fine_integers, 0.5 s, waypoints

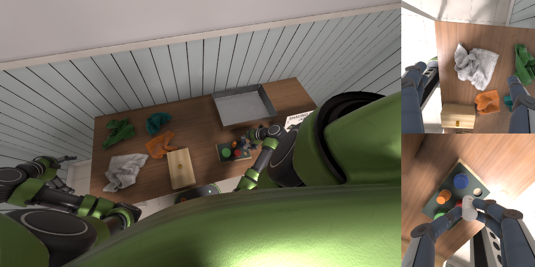R 298 -376 139, 1 1 -100, -76 -64 -1, 15, tips 0 -16 145, 12 15 147, -12 16 147. L 369 489 289, 0 0 -100, 100 -8 0, 126, tips 0 75 145, 12 -74 147, -12 -74 147. Base. Camera 90 -18 935, 41 -13 -90, -31 -95 0
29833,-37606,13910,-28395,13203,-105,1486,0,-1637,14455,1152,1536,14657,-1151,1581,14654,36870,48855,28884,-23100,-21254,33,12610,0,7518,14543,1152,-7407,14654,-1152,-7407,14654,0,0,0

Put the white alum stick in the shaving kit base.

27649,-39261,8512,-28470,13237,-57,52,0,-658,14087,1152,797,14386,-1151,775,14365,36867,48860,28878,-23101,-21255,37,12610,0,7520,14542,1152,-7410,14652,-1152,-7410,14652,2,-33,-1
